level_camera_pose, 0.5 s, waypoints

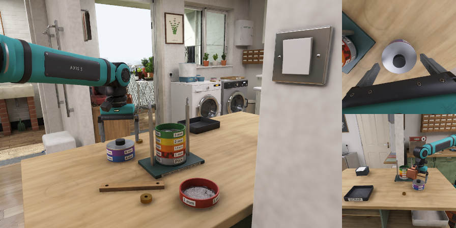R -189 266 756, 0 100 0, -100 0 -4, 110. Base. Camera 342, -1 23 97, 100 2 0
R453567439500600500400500496110 B500500500

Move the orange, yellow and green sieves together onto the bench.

R470537434500600500400500498110
